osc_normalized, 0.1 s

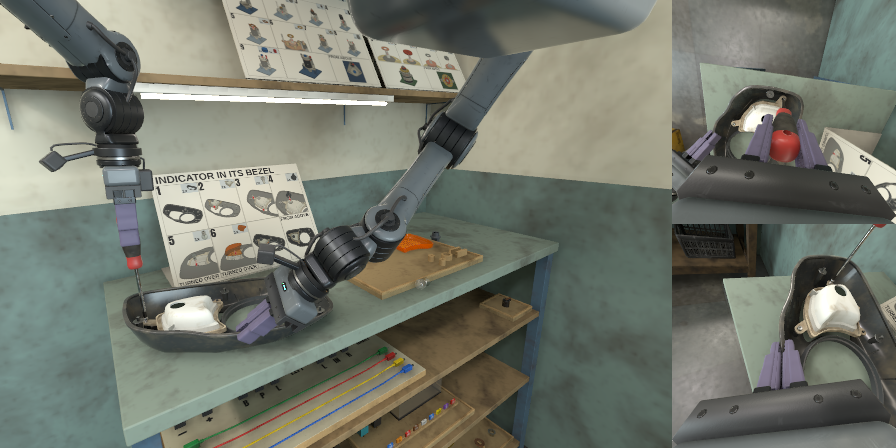R 279 196 896, 44 63 -65, 89 -23 39, 6. L 463 328 1044, 0 5 -100, 100 -5 -1, 32. Base. Camera -224 364 1217, 79 -55 -26, -58 -82 -2

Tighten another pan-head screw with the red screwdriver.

[0.000, 0.000, 0.000, 0.000, 0.000, 0.000, 0.99, 0.004, 0.001, 0.000, 0.000, 0.002, -0.316, 0.99, 0.000, 0.000, 0.000]
